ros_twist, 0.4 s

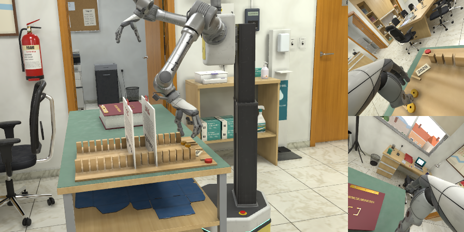R 558 76 1283, 0 0 -100, 100 0 0, 104, tips 9 -10 133, 25 112 135, 7 113 135, -11 113 131. L 227 765 918, -1 0 -100, 94 -33 0, 33, tips 15 -26 134, 26 -75 135, 7 -75 135, -11 -43 72. Base. Camera 211 2231 1333, 5 -97 -23, -100 -4 -3

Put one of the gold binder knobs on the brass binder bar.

right_twist: {linear: {x: -0.001, y: -0.001, z: 0.001}, angular: {x: 0.00, y: 0.00, z: 0.00}}
right_gripper: {position: 0.104}
right_thumb: {thumb_x: 0.000, thumb_y: 0.000, thumb_z: 0.000}
right_index: {index_x: 0.000, index_y: 0.000, index_z: 0.000}
right_middle: {middle_x: 0.000, middle_y: 0.000, middle_z: 0.000}
right_ring: {ring_x: 0.000, ring_y: 0.000, ring_z: 0.000}
left_twist: {linear: {x: -0.001, y: 0.001, z: -0.051}, angular: {x: 0.00, y: 0.00, z: -0.02}}
left_gripper: {position: 0.032}
left_thumb: {thumb_x: 0.000, thumb_y: 0.000, thumb_z: 0.000}
left_index: {index_x: 0.000, index_y: 0.000, index_z: 0.000}
left_middle: {middle_x: 0.000, middle_y: 0.000, middle_z: 0.000}
left_ring: {ring_x: 0.000, ring_y: 0.000, ring_z: 0.000}
cmd_vel: {linear: {x: 0.000, y: 0.000}, angular: {z: 0.000}}
